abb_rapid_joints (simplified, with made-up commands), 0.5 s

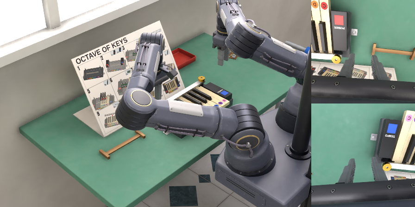R joints -66 76 -102 106 58 83 126, 425 -155 144, 0 0 -100, -20 98 0, 34. L joints 51 53 89 106 -67 96 -128, 423 225 145, 0 0 -100, 0 100 0, 34. Torso joints 469. Base. Camera -578 1160 1132, 59 -56 -59, -70 -72 -2
T_ROB_R: MoveAbsJ [-66.4,75.5,-101.9,105.6,58.0,83.4,126.4], v10, fine, tool0;
T_ROB_R: g_MoveTo 33.7;
T_ROB_L: MoveAbsJ [50.8,53.0,89.1,105.9,-66.7,95.8,-128.1], v10, fine, tool0;
T_ROB_L: g_MoveTo 34.5;
Set_torso [468.7];
Set_base [0.0,0.0,0.0];

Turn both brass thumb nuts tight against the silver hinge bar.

Stop;
